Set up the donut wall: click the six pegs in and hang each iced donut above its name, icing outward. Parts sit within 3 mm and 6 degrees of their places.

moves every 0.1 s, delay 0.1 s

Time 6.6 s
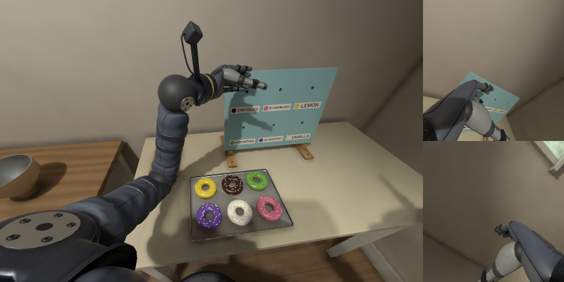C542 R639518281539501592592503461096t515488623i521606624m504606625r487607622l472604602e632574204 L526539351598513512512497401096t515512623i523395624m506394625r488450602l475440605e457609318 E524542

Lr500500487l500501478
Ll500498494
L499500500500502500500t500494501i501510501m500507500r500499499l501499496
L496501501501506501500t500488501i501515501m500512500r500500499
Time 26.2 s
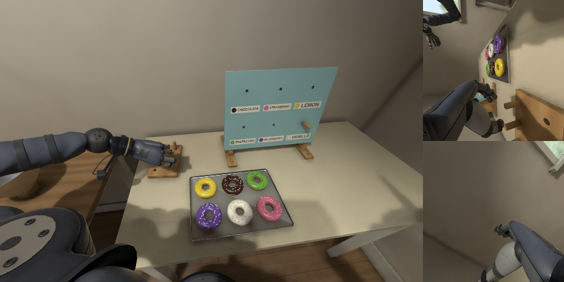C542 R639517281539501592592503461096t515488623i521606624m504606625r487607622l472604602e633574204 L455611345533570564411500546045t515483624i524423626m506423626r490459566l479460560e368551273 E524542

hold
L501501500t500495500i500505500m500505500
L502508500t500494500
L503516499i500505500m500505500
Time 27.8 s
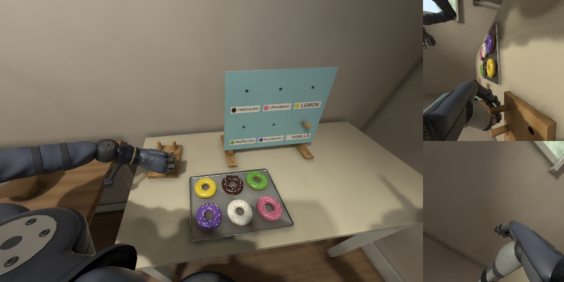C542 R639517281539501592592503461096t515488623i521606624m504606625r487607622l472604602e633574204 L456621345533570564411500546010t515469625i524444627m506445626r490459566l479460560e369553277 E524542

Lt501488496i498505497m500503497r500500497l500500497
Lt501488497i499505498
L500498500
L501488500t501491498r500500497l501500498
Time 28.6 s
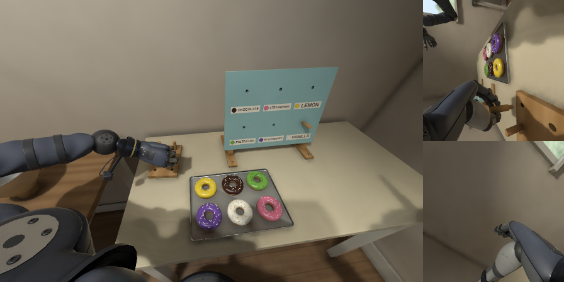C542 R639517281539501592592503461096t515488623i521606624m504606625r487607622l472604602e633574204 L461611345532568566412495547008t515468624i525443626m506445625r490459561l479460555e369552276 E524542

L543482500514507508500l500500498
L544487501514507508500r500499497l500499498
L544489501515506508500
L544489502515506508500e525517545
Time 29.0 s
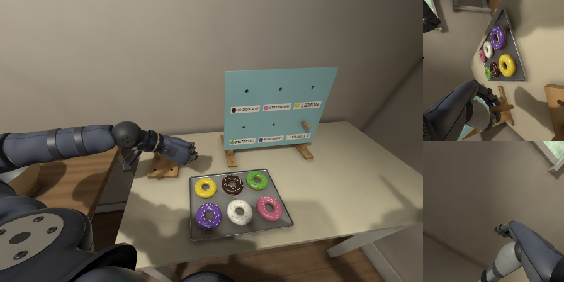C542 R639517281539501592592503461096t515488623i521606624m504606625r487607622l472604602e633574204 L480603346532558575419475553008t515468624i525443626m506445625r490459558l479459553e374556290 E524542

L544490502515507508500r499499499l500499499e533514546
L545492503516507509500
L545494502515507509500
L545493503515507509500
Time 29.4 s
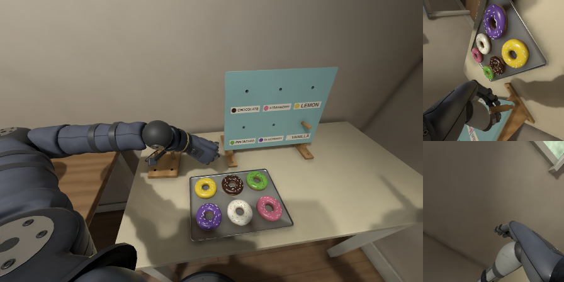C542 R639518281539501592592503461096t515488623i521606624m504606625r487607622l472604602e633574204 L499599347533544584429453553008t515468624i525443626m506445625r490458556l478458551e388563310 E524542

L544493503515507508500
L544495503515507508500
L544496503515507509500
L545496504515507509500
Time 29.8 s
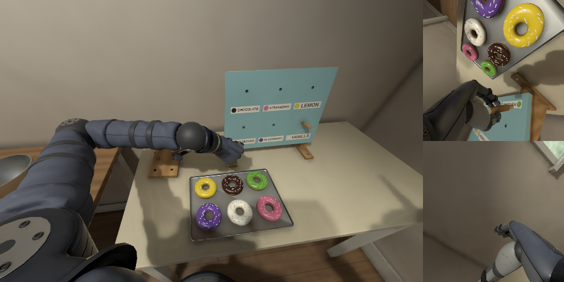C542 R639518281539501592592503461096t515488623i521606624m504606625r487607622l472604602e633574204 L517597349537531588440436548008t515468624i525443626m506445625r490458556l478458551e409568326 E524542

L545496505514507509500
L544496505514507508500
L544497506515507508500
L544498507515507509500e547491508
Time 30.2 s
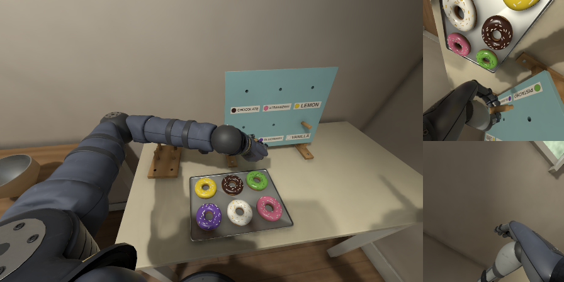C542 R639518281539501592592503461096t515488623i521606624m504606625r487607622l472604602e632574204 L539594351543515589456418536008t515468624i525443626m506445625r490458556l478458551e431569335 E524542

L544498509515507509500t502491498i498506498r500499499
L544498512513507508500
L542499515511506507500
L528501520507504504500
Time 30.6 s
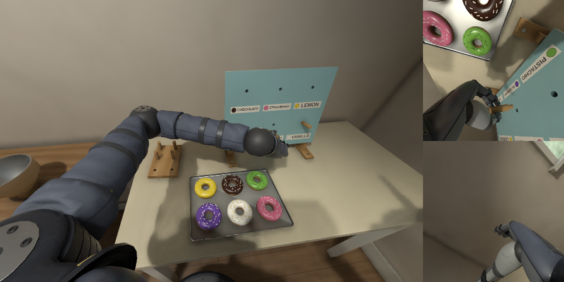C542 R639517281539501592592503461096t515488623i521606624m504606625r487607622l472604602e632574204 L556593355550504586469407522008t515468624i524443626m506445625r490457556l478458551e451565337 E524542

L513503521503502501500
L503503514
R499499500
L499500500
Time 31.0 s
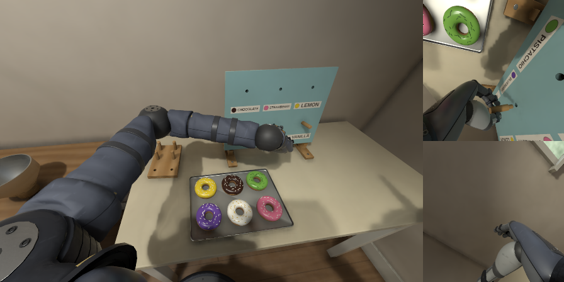C542 R639517281539501592592503461096t515488623i521606624m504606625r487607622l472604602e633574204 L565594363553500585473405517008t515468624i524443626m506445625r490457556l478458551e458564336 E524542

hold
L500500501
L500501503
L500502505
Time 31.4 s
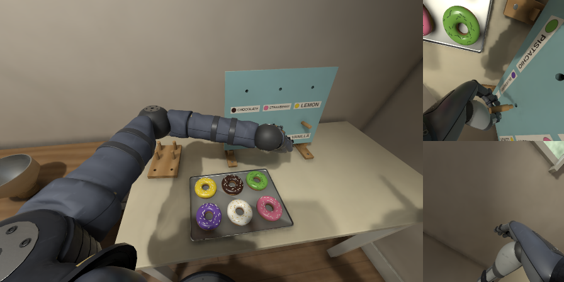C542 R639517281539501592592503461096t515488623i521606624m504606625r487607622l472604602e632574204 L564594363553500585473405517008t515468624i524443626m506445625r490457556l478458551e458564337 E524542

L500502506
L499501505
L499501505
L499501504
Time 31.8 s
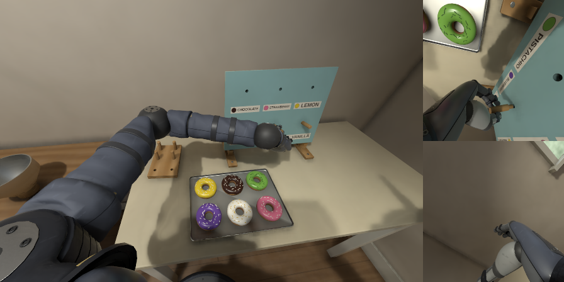C542 R639517281539501592592503461096t515488623i521606624m504606625r487607622l472604602e632574204 L564594365553500585473405517008t515468624i524443626m506445625r490457556l478458551e458565336 E524542

L499501504
L499500503
L500500502
hold
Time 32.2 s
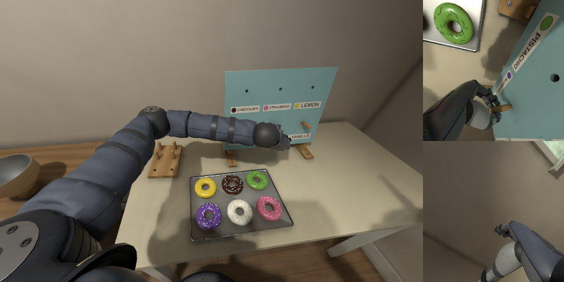C542 R639517281539501592592503461096t515488623i521606624m504606625r487607622l472604602e632574204 L564595367553500585473405517008t515468624i524443626m506445625r490457556l478458551e457565337 E524542

hold
hold
L499500503t502485495i498509497m499505498r500500501
L499500505t503479492i498512495m499508496
L498500507t503478492
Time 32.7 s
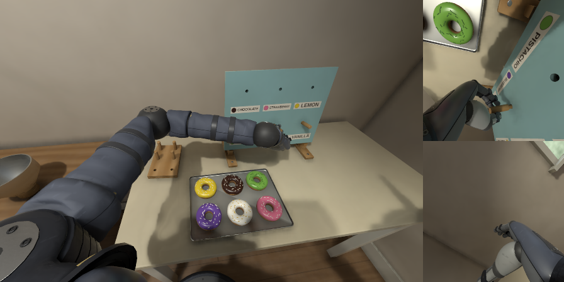C542 R639517281539501592592503461096t515488623i521606624m504606625r487607622l472604602e632574204 L564595367553500585473405517008t515467624i524443626m506445625r490457556l478458551e457565337 E524542

L498501507i497513495m500508496r500499500
L498501506r500499499
L498500506500499500500i496514495m500508497
hold
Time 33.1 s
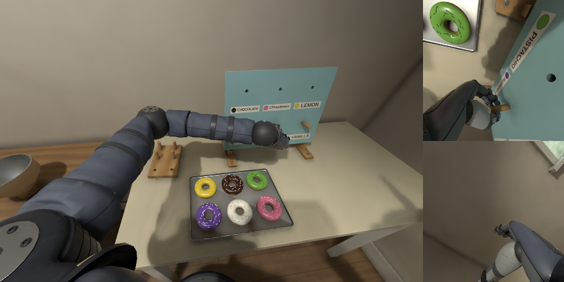C542 R639517281539501592592503461096t515488623i521606624m504606625r487607622l472604602e632574204 L564595369554500584473405517006t514466624i524443626m506446625r490457556l478458551e456565337 E524542

hold
hold
L500500502t502489497i499507498m500504498
L500500500t500499500i501500500m500500499
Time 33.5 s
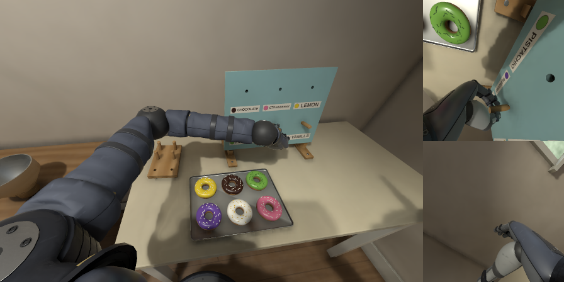C542 R639517281539501592592503461096t515488623i521606624m504606625r487607622l472604602e632574204 L564595369553500585473405517006t514466624i523443626m506446625r490457556l478458551e456565337 E524542

L500499499t500501500i500499500m500498500
L500499497t500502500i499497500m500497500
L501497490t500504500i499496500m500496500
L502494483t500508500i500491499m500489500r500501502l500501501
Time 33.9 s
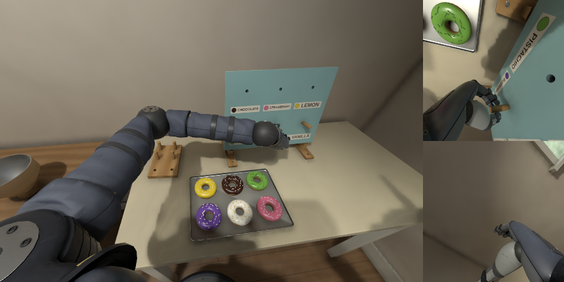C542 R639517281539501592592503461096t515488623i521606624m504606625r487607622l472604602e632574204 L564595368553500585473405517011t514468624i523440626m507443625r490457556l478458551e457565336 E524542

L502491482t500508500i500491499m500488500r500500504l500500503
L502490485t501504500r500501504l500501504
L501490491i500497500r500503504l500501503
L499489496r500503504l501502505
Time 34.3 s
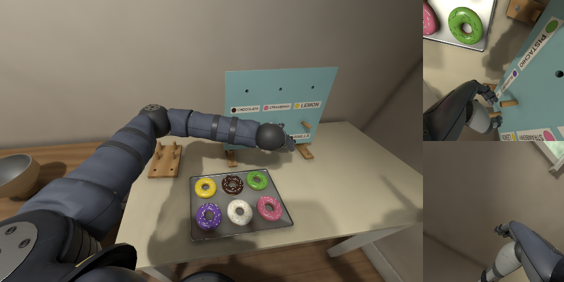C542 R639517281539501592592503461096t515488623i521606624m504606625r487607622l472604602e632574204 L565591361553500585473405517029t515476624i523431625m507432625r490458560l478459554e458564337 E524542

L499491500i501500500r500500503l501502503
L499495503r500499504l501501503
L499499505r500500502l500500502
L499501507r500500502
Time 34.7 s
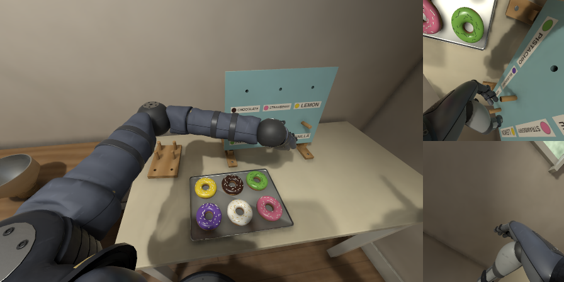C542 R639517281539501592592503461096t515488623i521606624m504606625r487607622l472604602e633574204 L564588361553500585473405517029t515475624i524431625m507431625r490459564l479461558e458562337 E524542

L499501510r500501501
L498501514
L496503518
L495505519i501498501
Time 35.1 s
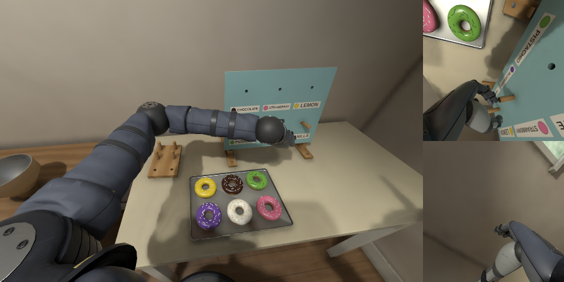C542 R639517281539501592592503461096t515488623i521606624m504606625r487607622l472604602e632574205 L564588364554500584473405518028t515475624i522433625m507431625r490460566l478461559e457562338 E524542

hold
Li502496502
R499501506 L496501511i504496502
L498499505
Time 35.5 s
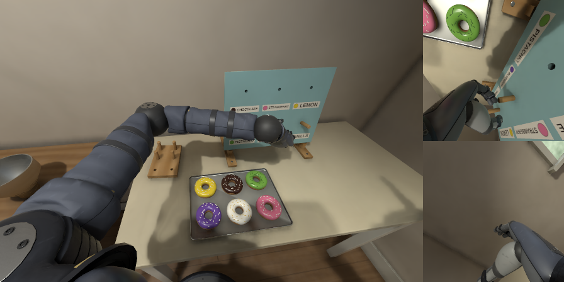C542 R639517281539501592592503461096t515488623i521606624m504606625r487607622l472604602e632574205 L564589365555501584473406519028t515475624i521433625m507431625r490460566l478461559e456562338 E524542

R499500504 L500498500i505497501
L501498497
L500498498
hold
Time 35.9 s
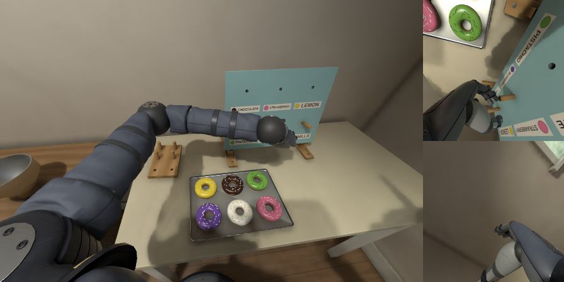C542 R639517281539501592592503461096t515488623i521606624m504606625r487607622l472604602e632574204 L565587362553501585473405518030t515475624i525429626m507431625r490460566l478461559e458561337 E524542

R500500498 L500500499i500501500
L501500499
Li499502500
L500500500i498501499
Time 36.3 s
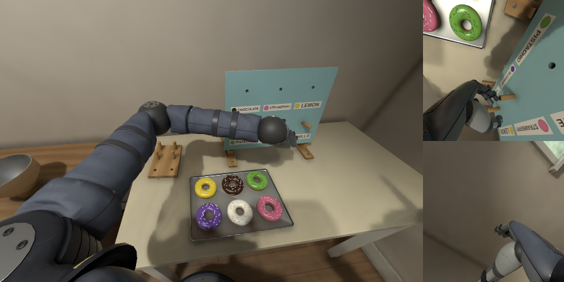C542 R639517281539501592592503461096t515488623i521606624m504606625r487607622l472604602e632574204 L565587362553500585473405517030t515475624i526430626m507431625r490460566l478461559e459561337 E524542

Li498501499
L498499496t500508500i499493499m500492500
R500500501 L494497487499500500500i500492500
L482497483497499498500
R499499500 L465498486493496496500
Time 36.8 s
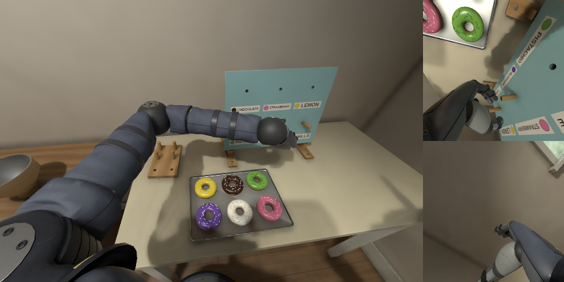C542 R639517281539501592592503461096t515488623i521606624m504606625r487607622l472604602e632574204 L564587361553500585473405517035t515478624i524428625m507427625r490460566l478461559e458561337 E524542

L452500491489495494500
L448500495487494492500t500501500
L447502497486493491500
L448503498485493491500e444502489
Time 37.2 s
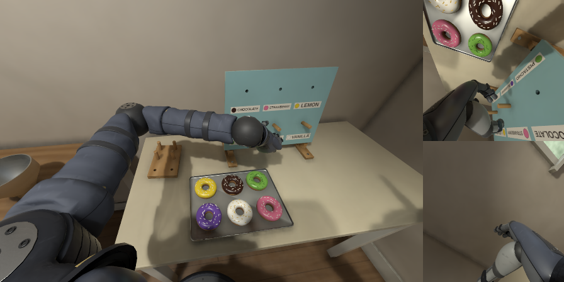C542 R639517281539501592592503461096t515488623i521606624m504606625r487607622l472604602e633574204 L546587355548509588464411529045t515483624i524423625m507423625r490460566l478461559e441563337 E524542

L448502500485493491500
L448503501485493492500
L447504501486493492500
L448504502486493491500
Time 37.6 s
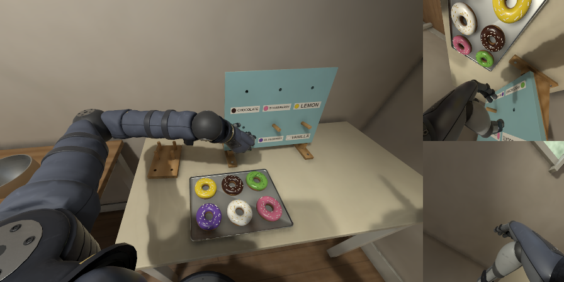C542 R639518281539501592592503461096t515488623i521606624m504606625r487607622l472604602e632574204 L523589355540523589449425542045t515483624i524423625m507423625r490460566l478461559e416564330 E524542

L448504502486493491500
L448504503485493492500
L448505504485493492500
L449506504486493492500
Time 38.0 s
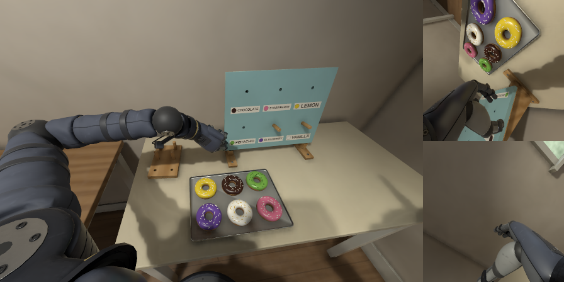C542 R639518281539501592592503461096t515488623i521606624m504606625r487607622l472604602e633574204 L500591355535537586435443551045t515483624i524423625m507423625r490460566l478461559e392562314 E524542

L449506504486493492500
L448507504485493491500
L448508504485493491500
L448509505486493492500
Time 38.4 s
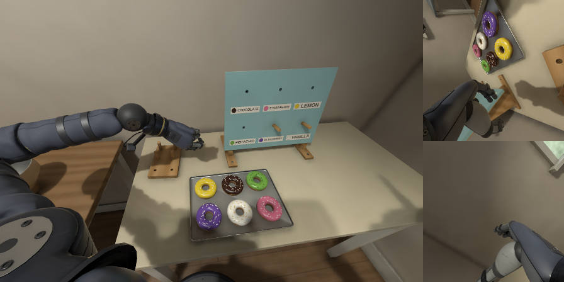C542 R639518281539501592592503461096t515488623i521606624m504606625r487607622l472604602e632574204 L477594357532550580424464554045t515483624i524423625m507423625r490460566l478461559e376557294 E524542

L449511505486493492500e486492466
L450512505485493491500e490497472
L451515505486494492500
L453520505487494493500
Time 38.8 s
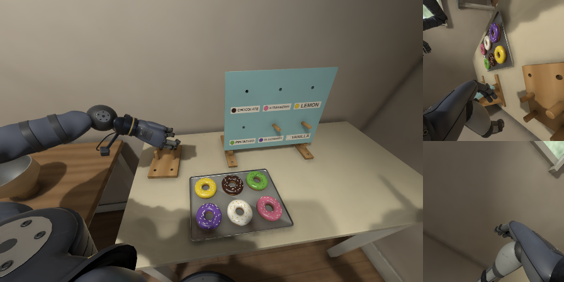C542 R639518281539501592592503461096t515488623i521606624m504606625r487607622l472604602e632574204 L454599358531563571415486550045t515483624i524423625m507423625r490460566l478461559e370553279 E524542

L462523503490495494500
L477523502
L490518501498499500500
L498509500
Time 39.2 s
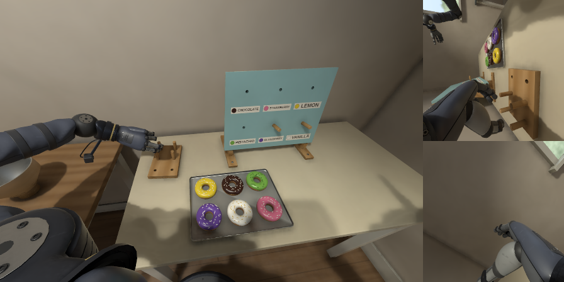C542 R639518281539501592592503461096t515488623i521606624m504606625r487607622l472604602e633574204 L438609359533569564411500546045t515483624i524423625m507423625r490460566l478461559e369553274 E524542

L500503500500500500500
hold
hold
hold
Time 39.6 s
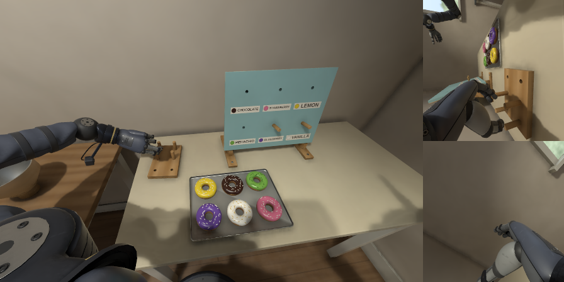C542 R639518281539501592592503461096t515488623i521606624m504606625r487607622l472604602e632574204 L437612359533570564411500545045t515483624i524423625m507423625r490460566l478461559e369554275 E524542

hold
hold
L501499500
R500500500
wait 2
L501508499t500495500i500505500m500505500
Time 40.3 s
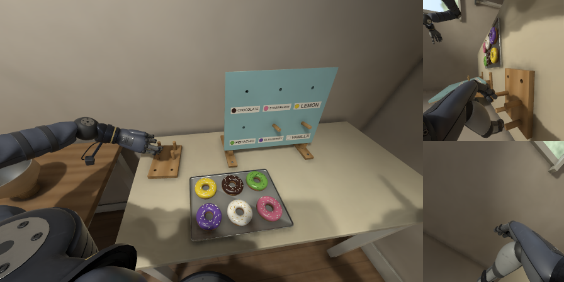C542 R639518281539501592592503461096t515488623i521606624m504606625r487607622l472604602e633574204 L438611360533570564411500545045t515483624i524423625m507423625r490460566l478461559e369554275 E524542

L501517498
L501521499t500495500i500505500m500505500
L500521500t500496500i500505500m500505500
L500515500t500496500i500505500m500505500
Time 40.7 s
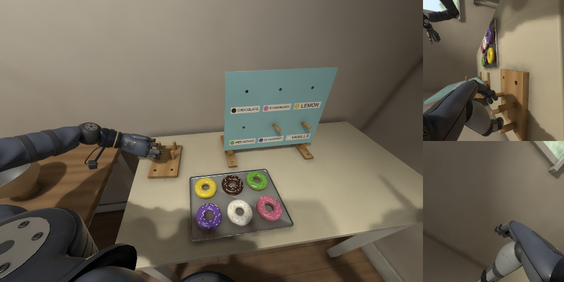C542 R639518281539501592592503461096t515488623i521606624m504606625r487607622l472604602e632574204 L438617359533570564411500545036t515479624i524428625m507428625r490460566l478461559e369554276 E524542

L500509499t500496500i500505500m500505500
Lt500496500i500505500m500505500
Lt500496500i500505500m500505500
Lt500496500i500505500m500505500
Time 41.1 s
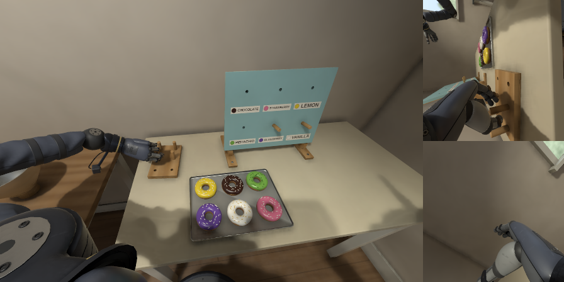C542 R639518281539501592592503461096t515488623i521606624m504606625r487607622l472604602e632574204 L438622359533570564411500545026t515475624i524434625m507434625r490460566l478461559e369555278 E524542

Lt500496500i500505500m500505500
Lt500495500i500505500m500505500
Lt500495500i500505500m500505500
Lt500495500i500505500m500506500
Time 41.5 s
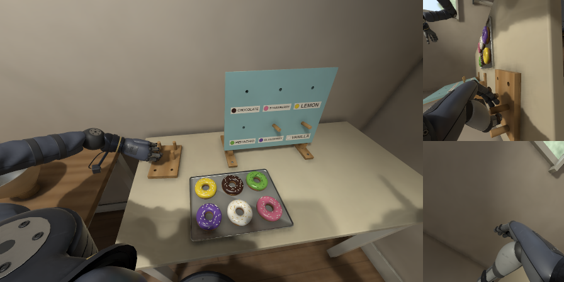C542 R639518281539501592592503461096t515488623i521606624m504606625r487607622l472604602e632574204 L438622359533570564411500545015t515470624i524440625m507440626r490460566l478461559e369555277 E524542

Lt500498500i500505500m500506500
Lt500497499i499501499m500501499
Lt500492498i499502499m499502498r500500499l501500499
L500498500t501488496i499502498m499502497r500500497l501500497
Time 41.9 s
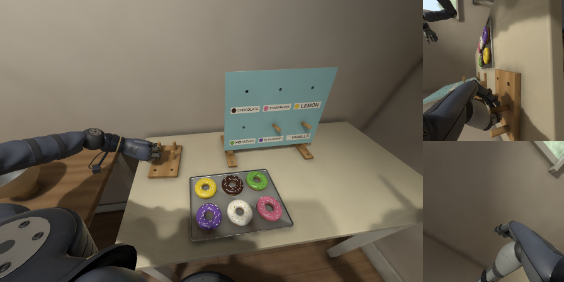C542 R639518281539501592592503461096t515488623i521606624m504606625r487607622l472604602e632574204 L438622359533570564411500545010t515469625i524444626m507444626r490460566l478461559e369555277 E524542

L500488500t501490497i499504499
L502476500i499505498m500505498r500500497
L512467498504502503500r500500497l501500498
L522465496509504505500i499506498l501500498
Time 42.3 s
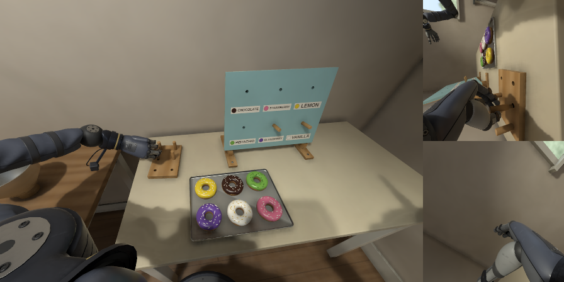C542 R639518281539501592592503461096t515488623i521606624m504606625r487607622l472604602e633574204 L438617359533570564411500545009t515466624i524442626m506443625r490460563l479461557e369554276 E524542

L530470494512506507500r500500497l500500498
L534478494514507508500m500504499r500500497l500500498
L537484494515507508500
L538487494514507508500r500499498l500499498
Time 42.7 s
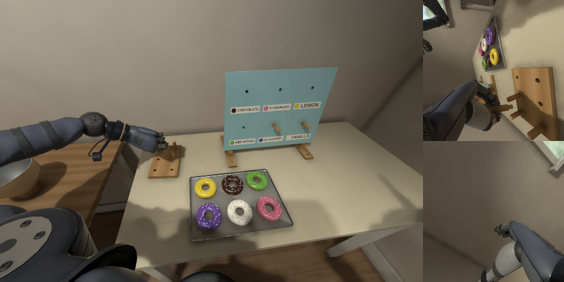C542 R639518281539501592592503461096t515488623i521606624m504606625r487607622l472604602e632574204 L450604357531562572416483551008t515467624i524443625m506443625r491460560l479461554e369553276 E524542

L539489494514507509500
L539491494515507509500
L539492494515507508500r499499499l500499499
L539493494515507508500
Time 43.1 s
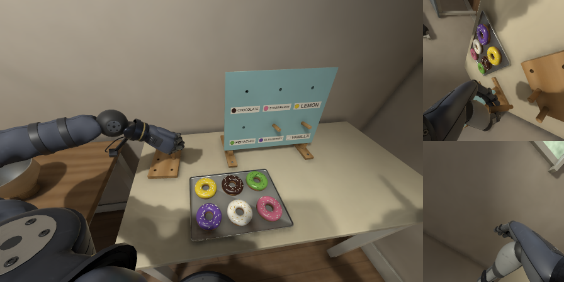C542 R639518281539501592592503461096t515488623i521606624m504606625r487607622l472604602e632574204 L467598355532549581425461553008t515467624i524443625m507444626r491460558l479460552e372554285 E524542

L539494495515507509500
L539495496515507509500r500499499l500499499
L539496496515507509500
L539497496515507508500
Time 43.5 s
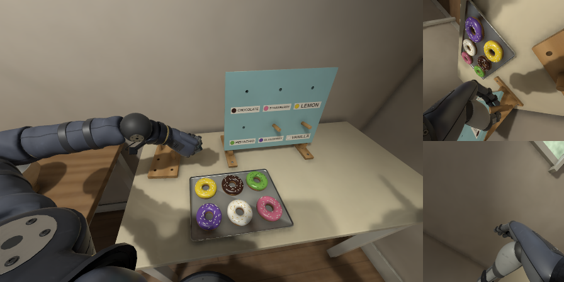C542 R639518281539501592592503461096t515488623i521606624m504606625r487607622l472604602e633574204 L482595353535537586435443551008t515467624i524443625m507444626r490459557l478459552e379560300 E524542

L539497497515507508500m499504498r500498499e536512538
L540498497514507509500
L540497498515507509500
L539499498515507508500
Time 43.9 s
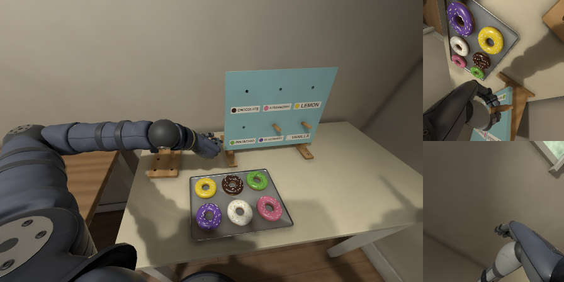C542 R639517281539501592592503461096t515488623i521606624m504606625r487607622l472604602e633574204 L502593352541520589451423541008t515467624i524443625m506444625r490457556l478458551e394565316 E524542

L539500499515507508500
L540500500514507509500
L542501504513506508500
L541503508512506507500
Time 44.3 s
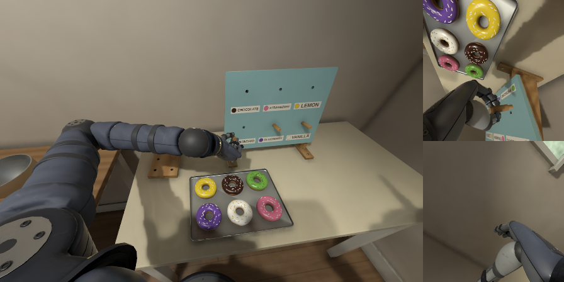C542 R639517281539501592592503461096t515488623i521606624m504606625r487607622l472604602e633574204 L520592352549507587465410526008t515467624i524443625m506444625r490457556l478458551e414570328 E524542

L528504514508504505500
L513504519
L503503513
hold
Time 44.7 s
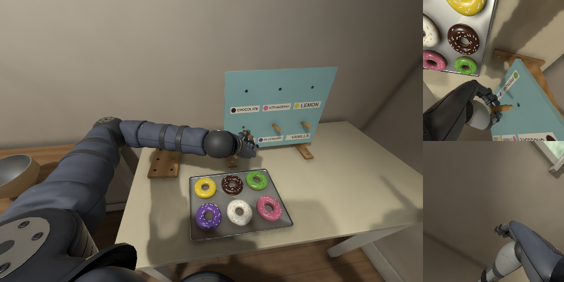C542 R639518281539501592592503461096t515488623i521606624m504606625r487607622l472604602e632574204 L532593357553500585473405517008t515467624i524443625m506444625r490457556l478458551e426571333 E524542

L499500500
hold
hold
L499501503
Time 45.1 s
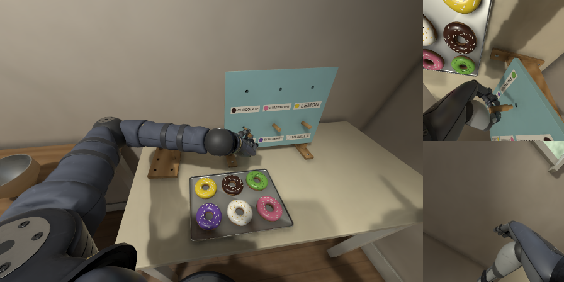C542 R639518281539501592592503461096t515488623i521606624m504606625r487607622l472604602e632574204 L532594358553500585473405517008t515467624i524443625m506444625r490457556l478458551e426572333 E524542

L499503506
L499503506
L500501505
L500501505
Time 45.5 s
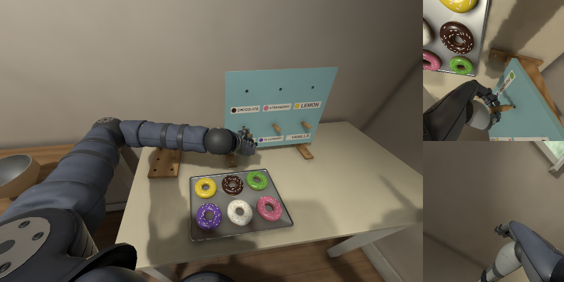C542 R639518281539501592592503461096t515488623i521606624m504606625r487607622l472604602e632574204 L532595360553500585473405517008t515467624i524443625m506444625r490457556l478458551e425572332 E524542

L499501504
L499501503
L499500503
L500500502
